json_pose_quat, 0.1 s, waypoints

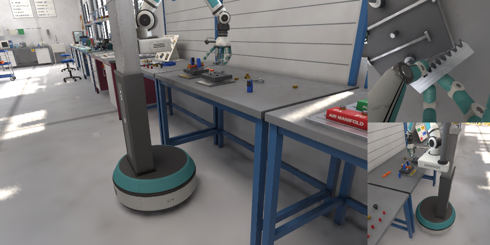R 452 -217 939, -7 0 -100, 97 25 -7, 23, tips 0 -13 150, 112 -37 129, 11 17 148, -14 21 147, -42 -14 146. Base. Camera -427 -1573 1150, 37 86 -35, 90 -42 -6
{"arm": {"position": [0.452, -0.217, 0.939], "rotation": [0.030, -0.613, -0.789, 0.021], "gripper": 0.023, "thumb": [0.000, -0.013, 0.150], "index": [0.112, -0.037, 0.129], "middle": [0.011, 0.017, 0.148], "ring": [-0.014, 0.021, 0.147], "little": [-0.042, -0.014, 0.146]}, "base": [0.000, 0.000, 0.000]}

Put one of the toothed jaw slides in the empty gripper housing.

{"arm": {"position": [0.425, -0.260, 0.942], "rotation": [0.031, -0.689, -0.724, 0.028], "gripper": 0.008, "thumb": [0.000, -0.008, 0.148], "middle": [0.010, 0.013, 0.147], "ring": [-0.014, 0.020, 0.147], "little": [-0.043, -0.014, 0.147]}}
